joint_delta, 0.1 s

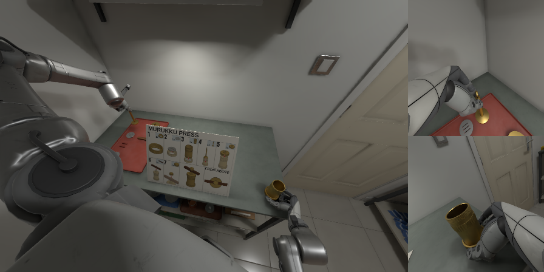R joints -13 16 -29 114 -1 -30 79, 504 -107 16, 35 77 -53, 91 -42 -1, 37, tips 13 15 134, 16 88 135, 7 48 68, -11 46 60. L joints 77 104 -117 81 -119 36 -55, 460 810 179, 42 4 -91, 10 -100 0, 0, tips 17 -39 134, 17 -60 135, 7 -48 73, -11 -44 64. Torso joints 845. Base. Head 32 47. Camera 120 46 684, 58 36 -73, 53 -85 0

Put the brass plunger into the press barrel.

R498495501494494507496485t499526495i503472494m500500500r500500500 L544565546610476560447501t505463480i508536478m500500497r500499497 B500500500
